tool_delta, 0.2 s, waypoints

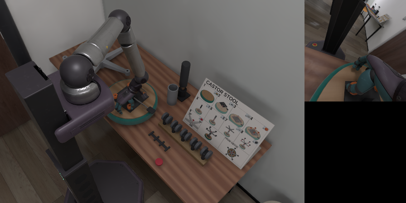R -145 1211 935, 0 100 0, -91 0 -42, 52, tips 18 9 125, 24 77 125, 7 77 125, -10 40 66, -21 39 59. Base. Camera 1307, 1 77 64, 100 -1 0

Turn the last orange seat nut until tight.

R480514500500500500492t499509500i500500500m500500500r500500500l501500499 B500500500
